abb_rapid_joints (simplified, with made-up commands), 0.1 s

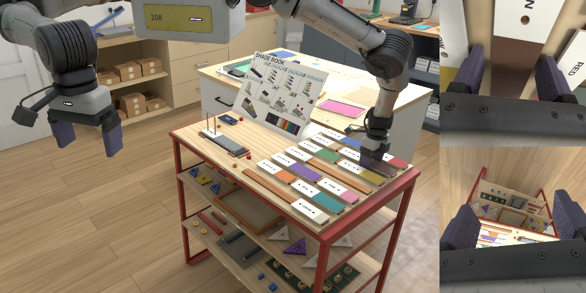R joints 86 2 -88 64 -95 90 -118, 594 57 438, 0 0 -100, 0 -100 0, 94. L joints -5 67 -123 70 -78 -36 58, -176 601 32, 0 0 -100, -85 53 0, 67. Torso joints 625. Base. Camera 1046 479 757, -81 -31 -51, -34 94 -3
T_ROB_R: MoveAbsJ [85.7,2.1,-88.2,64.4,-94.6,89.6,-117.8], v10, fine, tool0;
T_ROB_R: g_MoveTo 94.0;
T_ROB_L: MoveAbsJ [-4.8,66.5,-123.3,69.6,-77.7,-35.7,58.2], v10, fine, tool0;
T_ROB_L: g_MoveTo 66.7;
Set_torso [625.4];
Set_base [0.0,0.0,0.0];

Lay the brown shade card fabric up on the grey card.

T_ROB_L: g_MoveTo 26.7;
